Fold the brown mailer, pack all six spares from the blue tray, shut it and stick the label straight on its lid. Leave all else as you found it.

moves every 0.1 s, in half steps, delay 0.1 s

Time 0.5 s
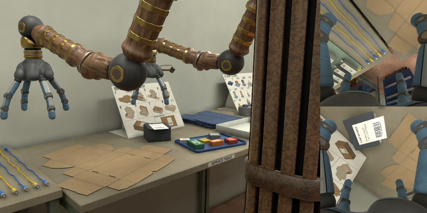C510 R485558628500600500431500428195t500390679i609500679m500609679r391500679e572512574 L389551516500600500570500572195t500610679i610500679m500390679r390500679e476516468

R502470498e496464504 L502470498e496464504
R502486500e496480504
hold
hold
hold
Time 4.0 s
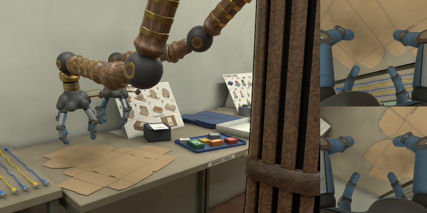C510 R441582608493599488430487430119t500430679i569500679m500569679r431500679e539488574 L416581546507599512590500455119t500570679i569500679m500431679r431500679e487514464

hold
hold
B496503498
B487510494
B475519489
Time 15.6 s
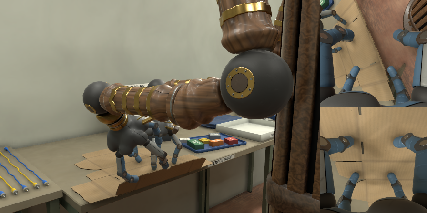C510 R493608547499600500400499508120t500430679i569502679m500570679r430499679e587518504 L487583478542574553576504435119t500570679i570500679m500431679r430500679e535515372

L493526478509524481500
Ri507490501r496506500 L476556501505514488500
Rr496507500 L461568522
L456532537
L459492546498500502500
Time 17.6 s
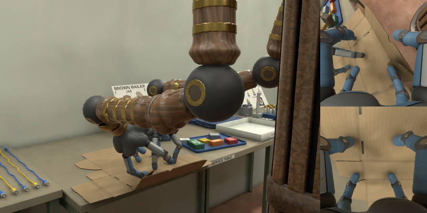C510 R493608547499600500400498507119t500431679i571499679m500570679r430501679e587518504 L491586500557565551567500426119t500570679i570500679m500431679r432499679e522521390

R508518494 L410452503496500504500
R510504495i504497501 L408462504496502504500
R517490485r500501500 L409480509494502506500r499500500
R529486458500498498500i502498501 L415514517494500506500
R540488432i498502499r501498499 L422542525496500506500
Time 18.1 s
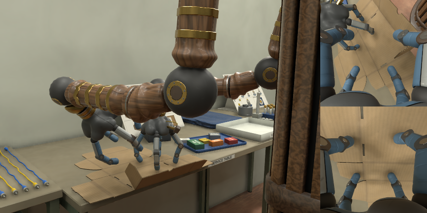C510 R495607545499600500400499506120t500430679i574496680m500570679r430502680e589519503 L466578502554568548566500425119t500570679i570500679m500431679r431500679e514522405

R541500418i496504499 L424554527496500506500
R531510426 L424556529494500508500
R515518455r500499500 L422558529494500508500
R503522482 L432552528
R500524496 L461528518496498506500
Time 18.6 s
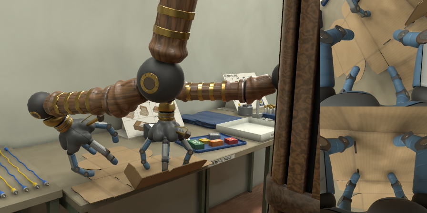C510 R502608528499600501400499506120t500430679i570499678m500570679r430500679e599521490 L445593510553571546566500425119t500570679i570500679m500431679r431500679e498518427

R504530496 L490508505
R506532496t500501500i499503501m500501500
Ri499504502r500502501
Ri499504502m500501501r500503501
Ri499505502m500501501
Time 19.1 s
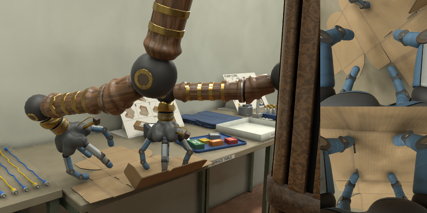C510 R502608528500600500400500506120t500430678i570498678m500569678r430499678e598521491 L442595511551573545567500425119t500570679i570500679m500431679r431500679e494516431

hold
Rt500501501i498506502m500502501
Rr500504502 L495506512500504500500
L488516525500510500500
R504532496500500500500i498506502m500502501 L492514528500508500500
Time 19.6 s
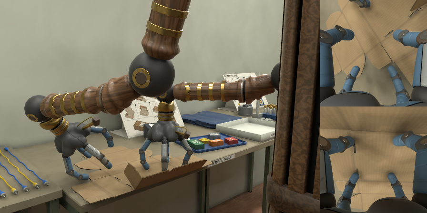C510 R502608528500600500400500506119t500431679i570498678m500570678r430499678e598521491 L441597513552573544565500424119t500570679i570500679m500431679r431500679e493515433

Ri498507502 L503508518
L511504511
Rr500505502 L515502509
Ri498508502m500502501 L512498507502500498500r498500500
Rr501505502 L508494504
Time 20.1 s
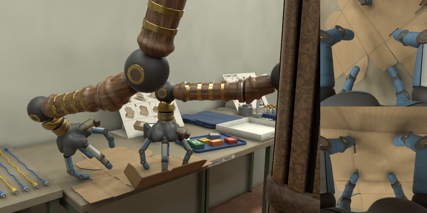C510 R502608528500600500400500506119t500431679i570499678m500570679r430499678e598521491 L442598517552574543563500422119t500570679i570500679m500431679r429500678e490513437

L504490502504500494500
Ri498508502m501502501 L502488500507500490500
Ri498509502 L500484498509500491500r505501500
L500480498509500491500r507501500
Rm501502501r501506502 L502478500507500490500r508500500
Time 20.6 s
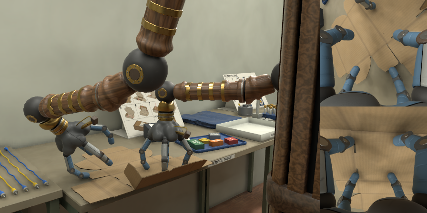C510 R502608528499600500400499506119t500431679i570499679m500570679r430499679e598521491 L441595516556569546563500422119t500570679i570500679m500431679r425500679e489513437

L504476502507500490500r509501500
Rt500499500i498510502 L510474507r510500500
L513474509r511500500
L519476513r512500500
Rt500499499 L523476517502502496500r511500500e516502505
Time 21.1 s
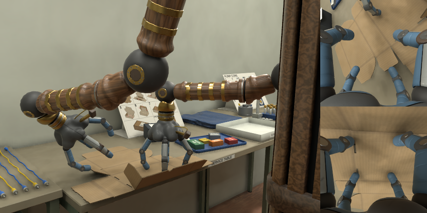C510 R502608528499600500400499506119t500431679i570499679m500570679r430499679e598521491 L442588517558566548563500423119t500570679i570500679m500431679r428500678e489513437

Ri498510501r501507502 L531478522502504496500r510501501
Ri498511501 L538482526502506494500
L544486531502508494500r500500502
Rm501502500 L546492533502508496500r494501502
Rt500501501 L548500533502508498500r490501502
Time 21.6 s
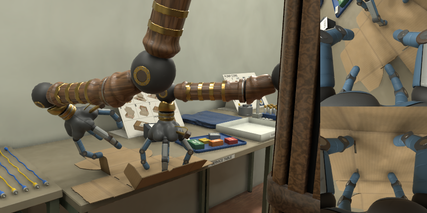C510 R502608529499600500400499506121t500430678i571500679m500570680r431500679e598521491 L451582524561566545560500420119t500570679i570500679m500431679r443500678e493514438

Ri497510501 L550510533502508496500r487501502
Rr500506501 L548520533502506496500r485501501
Ri496510501m501501500 L546526533502506498500r486501500
L540530528500508500500r492500499
L533534524500508500500
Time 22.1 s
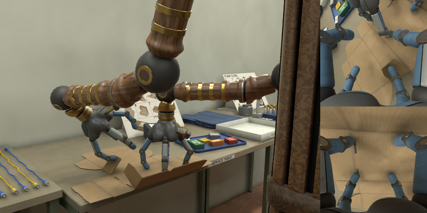C510 R502608529499600500400499506121t500430679i571500679m500571679r431500679e598521491 L463586533564565541554500416119t500570679i570500679m500431679r428501679e496514440

Rt500500499r499506501 L523532515500506500500
Rm501500500r499506502 L515528511500506500500r500499500
L510522505500506500500r501500500
L504512502500506500500r502500500
Rt500500501i495511501 L500506500500504500500r503500500
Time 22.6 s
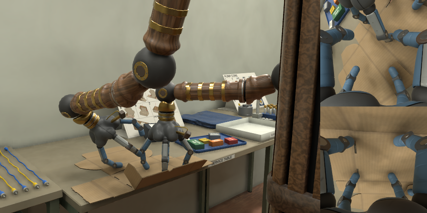C510 R502608528499600500400499506121t500430678i570500679m500571679r430500678e598521491 L468593536567565537548500412119t500570679i570500679m500431679r427500679e494512445

hold
Rm501499500 Lr501499500
L502500500
Lt500499500i499500500m500501500r501500501
L494492498500494500500t500495500i495500500m500505500r505500500
L484478493500484500500
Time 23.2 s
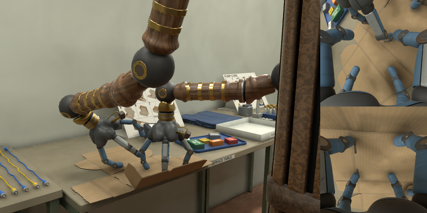C510 R502608528500600500400500506121t500430679i570500679m500571679r430500679e598521491 L468594536567565536547500412119t500570679i570500679m500431679r430500679e493511446

Rt500500499 L479470487500478502500t500495500i495500500m500505500r505500500
Rm501498500 L475466482498478504500t500495500i495500500m500505500r505500500
L473466476493484510500t500495500i495500500m500505500r505500500
L470468472489490513500t500495500i495500500m500505500r505500500
L472476472487494515500t500495500i495500500m500505500r505500500
